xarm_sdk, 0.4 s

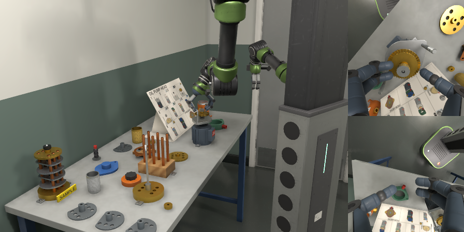R 437 -316 250, 0 0 -100, -77 64 0, 34, tips 0 -26 129, 12 25 130, -12 25 131. L 493 16 176, 0 0 -100, 30 95 0, 50, tips 0 35 133, 12 -31 131, -12 -32 131. Base. Camera -717 1000 646, 79 -53 -30, -57 -82 -3
right.set_servo_cartesian([437.4, -315.5, 249.9, 179.8, 0.2, -130.1])
right.set_gripper_position(232)
right.move_thumb(0.0, -26.1, 129.1)
right.move_index(11.5, 25.4, 130.2)
right.move_middle(-11.5, 25.3, 130.9)
left.set_servo_cartesian([493.2, 16.0, 176.3, -179.9, 0.2, 162.6])
left.set_gripper_position(335)
left.move_thumb(0.0, 35.3, 132.6)
left.move_index(11.5, -31.4, 130.9)
left.move_middle(-11.5, -31.7, 131.3)
base.move(0.0, 0.0, 0.0)

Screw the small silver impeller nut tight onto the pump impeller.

right.set_servo_cartesian([437.3, -315.5, 249.9, 179.8, 0.1, -130.1])
right.set_gripper_position(230)
right.move_index(11.5, 25.2, 130.2)
right.move_middle(-11.5, 25.2, 131.0)
left.set_servo_cartesian([493.5, 15.5, 170.6, -179.9, 0.2, 162.9])
left.set_gripper_position(236)
left.move_thumb(0.0, 27.3, 129.7)
left.move_index(11.5, -23.5, 130.3)
left.move_middle(-11.5, -24.2, 130.6)
base.move(0.0, -0.1, 0.0)
